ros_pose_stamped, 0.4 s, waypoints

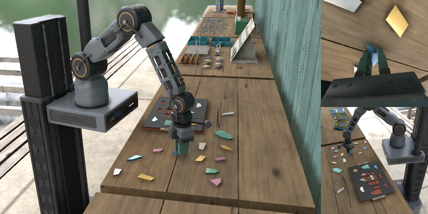R 494 -82 853, -1 0 -100, 70 -71 -1, 18. Base. Camera 884 -1187 1506, -36 85 -38, 92 39 -2
pose: {position: {x: 0.4942, y: -0.0820, z: 0.8531}, orientation: {x: -0.924, y: -0.381, z: 0.002, w: 0.003}}
gripper: {position: 0.0176}
base: {forward: 0.0000, left: 0.0000, turn_left: 0.000}

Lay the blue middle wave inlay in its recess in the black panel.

pose: {position: {x: 0.4465, y: -0.0112, z: 0.8782}, orientation: {x: -0.880, y: -0.474, z: 0.002, w: 0.002}}
gripper: {position: 0.0111}
base: {forward: -0.0001, left: 0.0000, turn_left: 0.000}
